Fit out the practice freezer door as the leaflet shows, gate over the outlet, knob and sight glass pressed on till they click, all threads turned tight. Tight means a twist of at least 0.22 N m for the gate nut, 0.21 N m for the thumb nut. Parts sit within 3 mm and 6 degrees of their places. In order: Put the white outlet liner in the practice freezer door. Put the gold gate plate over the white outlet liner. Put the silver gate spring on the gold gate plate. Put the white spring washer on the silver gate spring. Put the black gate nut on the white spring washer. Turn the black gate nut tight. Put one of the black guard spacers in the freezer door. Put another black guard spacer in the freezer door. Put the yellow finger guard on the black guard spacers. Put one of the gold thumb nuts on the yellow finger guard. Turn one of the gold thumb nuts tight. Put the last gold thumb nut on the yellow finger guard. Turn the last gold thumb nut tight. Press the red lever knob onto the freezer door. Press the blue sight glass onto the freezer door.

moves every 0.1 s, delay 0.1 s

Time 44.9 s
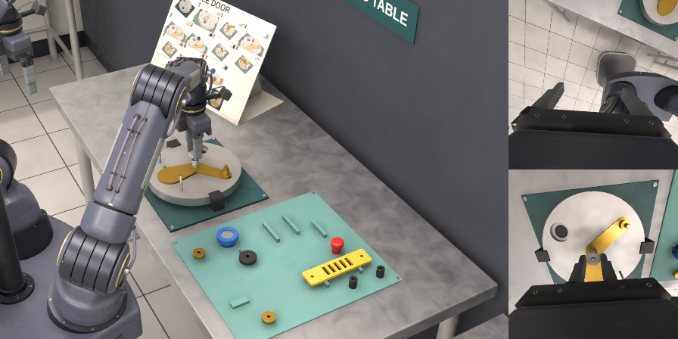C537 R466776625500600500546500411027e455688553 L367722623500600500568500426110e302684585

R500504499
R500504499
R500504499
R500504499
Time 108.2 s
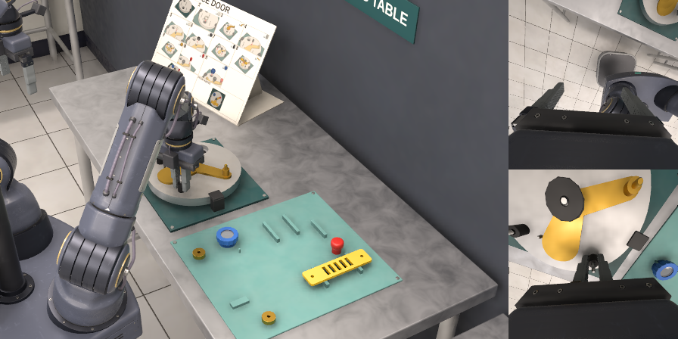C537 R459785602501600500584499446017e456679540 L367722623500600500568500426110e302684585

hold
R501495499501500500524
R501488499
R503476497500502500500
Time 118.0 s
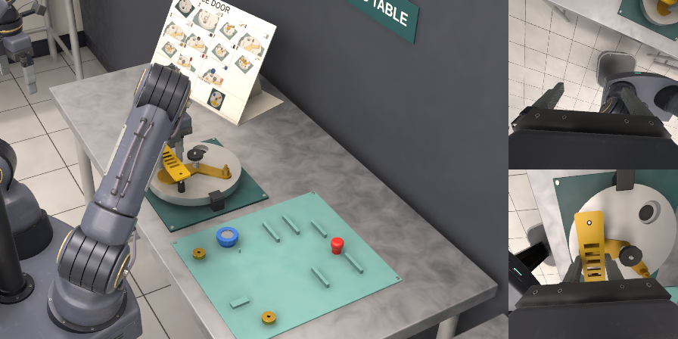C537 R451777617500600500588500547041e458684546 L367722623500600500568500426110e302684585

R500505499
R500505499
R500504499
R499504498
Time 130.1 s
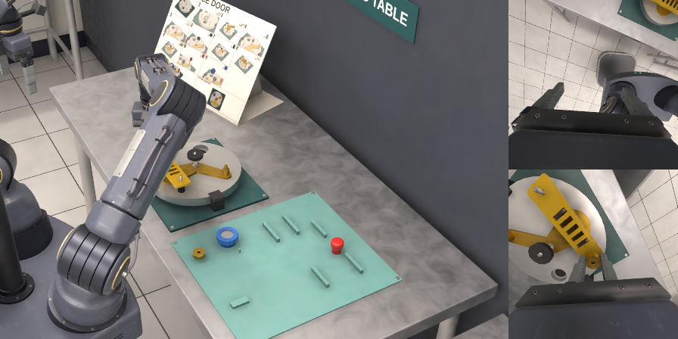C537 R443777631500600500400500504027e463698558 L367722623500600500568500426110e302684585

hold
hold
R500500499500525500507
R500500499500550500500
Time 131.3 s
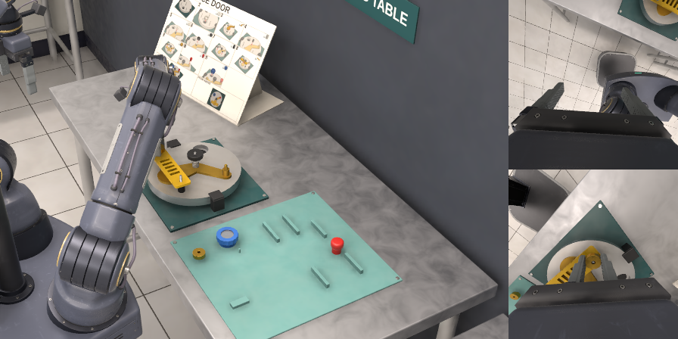C537 R443777631500600500527500596028e452691558 L367722623500600500568500426110e302684585

R501500499500561500500
R501500499500562500500
R501500499500563500500
R501500499500562500500e479496502
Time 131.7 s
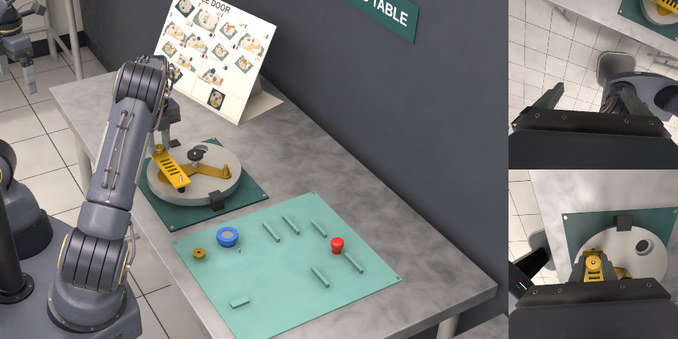C537 R443777632500600500595500530028e444689559 L367722623500600500568500426110e302684585

R501500499500563500500
R501500498500562500500
R501500498500563500500
R501500498500562500500
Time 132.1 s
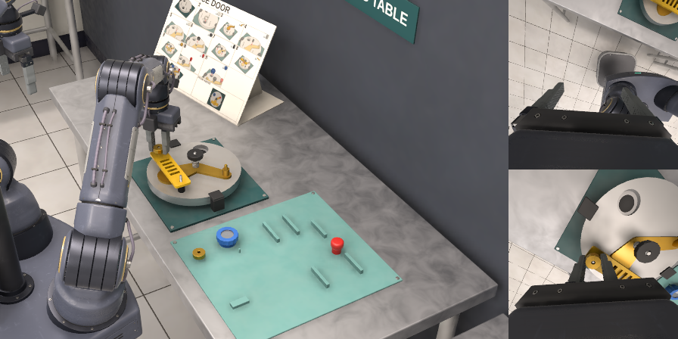C537 R443778632500600500582500443028e435687560 L367722623500600500568500426110e302684585

R500500498500562500500
R500500498500562500500
R500500498500561500500
R500500498500561500500
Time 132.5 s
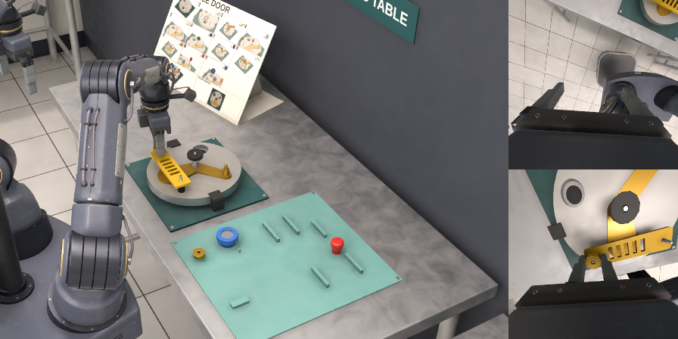C537 R443778631500600500518500402028e430687561 L367722623500600500568500426110e302684585

R500500498500562500500
R500500498500554500510
R500500499500512500508
R500500499500466500500
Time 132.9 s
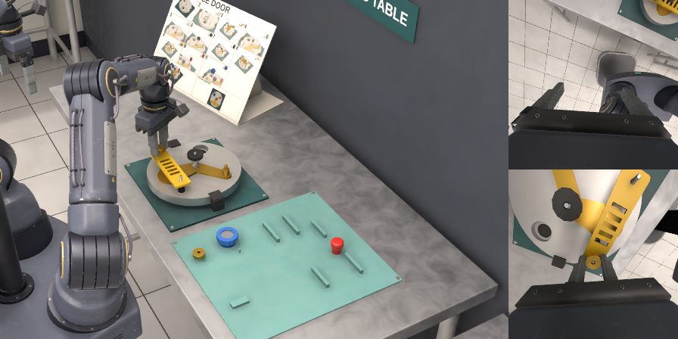C537 R443778631500600500448500415028e422688562 L367722623500600500568500426110e302683585

R500500499500443500500
R500500499500439500500e516498498
R500498499500438500500
R500499499500437500500
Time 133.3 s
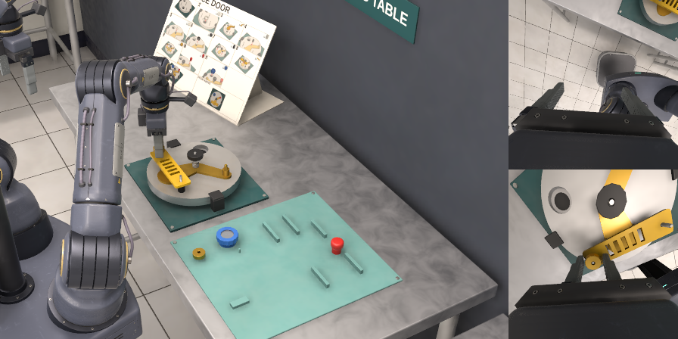C537 R444778631500600500531500405036e429687561 L367722623500600500568500426110e302683585

R500499499500439500500
R500499499500438500500
R499499499500438500500
R500499499500437500500
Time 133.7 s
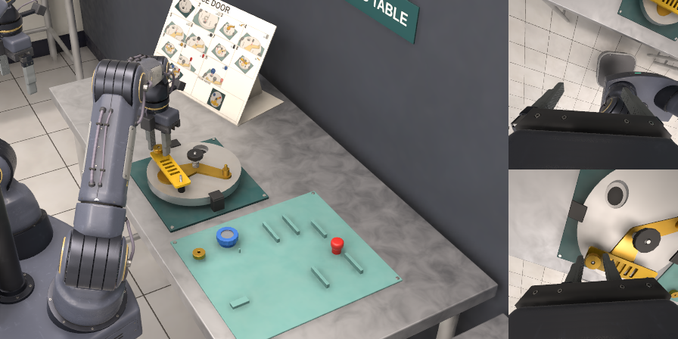C537 R443778632500600500594500465036e438688560 L367722623500600500568500426110e302684585

R500499498500439500500
R500499498500439500500
R499500499500438500500
R500500499500438500500
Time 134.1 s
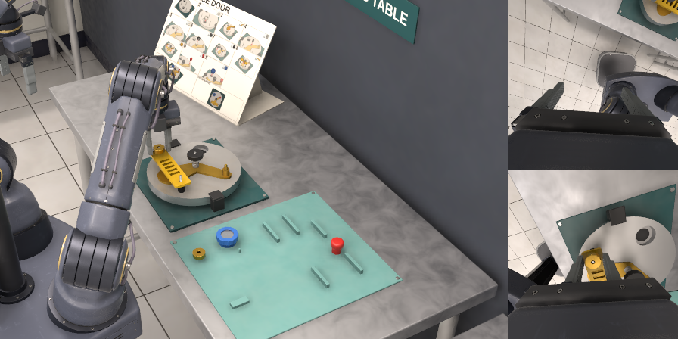C537 R443778631500600500592500540036e444688559 L367722623500600500568500426110e302684585

R500499498500437500500
R500499498500438500500
R500499499500439500500
R500500499500437500500
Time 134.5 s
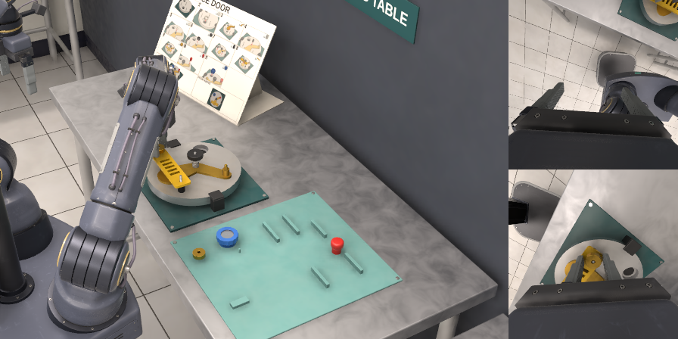C537 R443778631500600500514500599036e453692558 L367722623500600500568500426110e302684585

R500500498500439500500
R500500498500439500500
R500499499500438500500
R500499499500438500488
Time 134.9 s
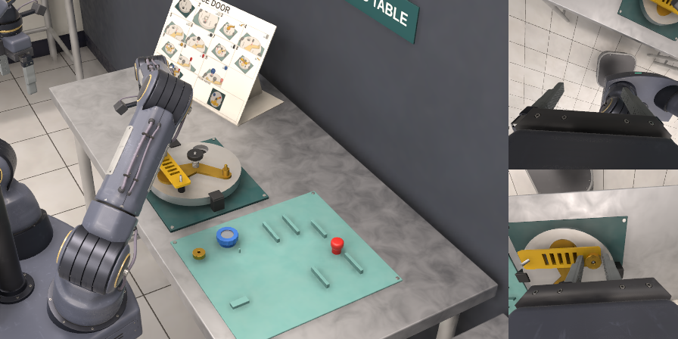C537 R443778631500600500431501573036e459695558 L367722623500600500568500426110e302684585

R500499499500439500500
R500499498500443500500
R500499498500462500500
R500499499500486501500
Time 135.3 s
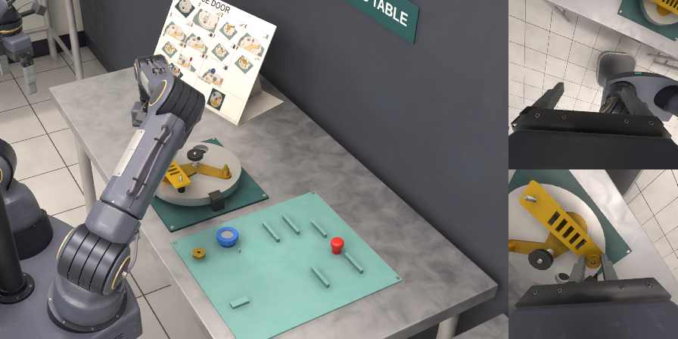C537 R443778631501600500400501507028e463698558 L367722623500600500568500426110e302684585

hold
hold
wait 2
R500499498500525500500
R500499498500550500500
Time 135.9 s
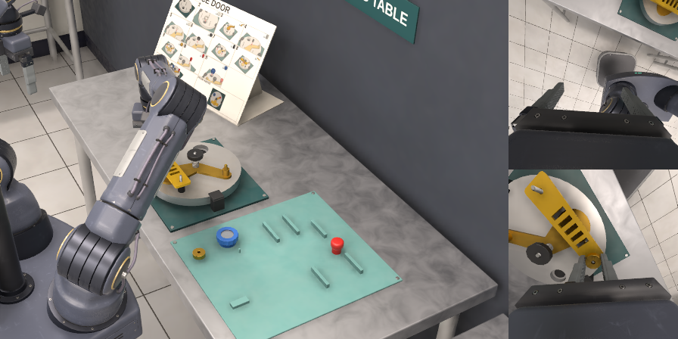C537 R443778631500600500400500504028e464699558 L367722623500600500568500426110e302684585

R500499498500561500500
R500499498500562500500
R500499499500562500500
R500499499500563500500
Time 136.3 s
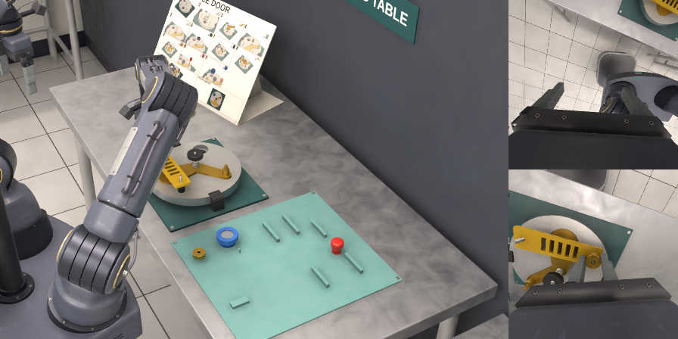C537 R443778631500600500432500574028e459695558 L367722623500600500568500426110e302684585

R500499499500562500500
R500500499500563500500
R500500499500562500500e480491500
R500500499500561499500
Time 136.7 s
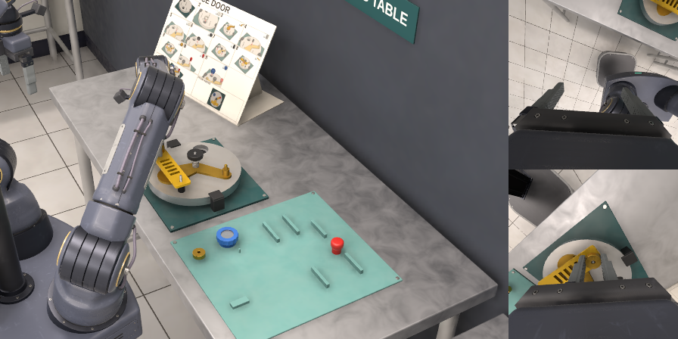C537 R443778631500600500527500596028e451691559 L367722623500600500568500426110e302683585

R500499499500562499500
R500499499500562500500
R500499499500562500500
R500499499500562500500
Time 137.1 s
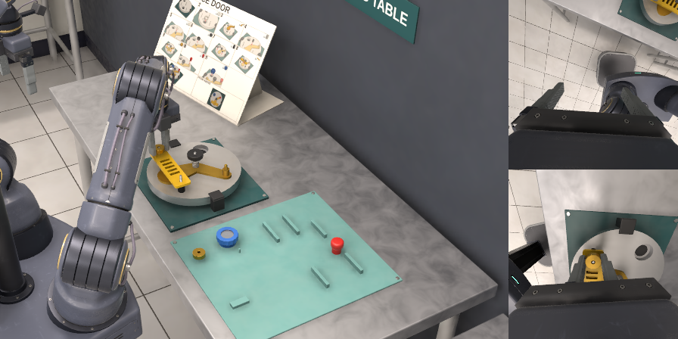C537 R443778631500600500592500539028e443688559 L367722623500600500568500426110e302683585

R500499499501562500500
R500500499501561500500
R500499499500561500500
R500499499500562500500
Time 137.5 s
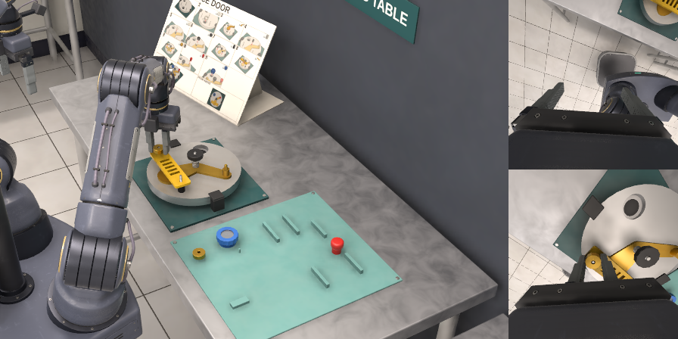C537 R443778631500600500593500463028e437687560 L367722623500600500568500426110e302683585

R500499499500562500500
R500499499500563500500
R501499499500562500500
R501500499500563500500
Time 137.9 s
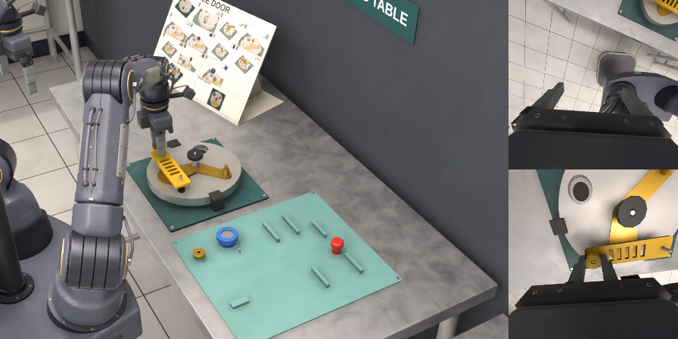C537 R443778631500600500530500405028e430688561 L367722623500600500568500426110e302683585

R501500499500561499500
R501499499500553499510
R500499499500513499507
R500499499500467500500
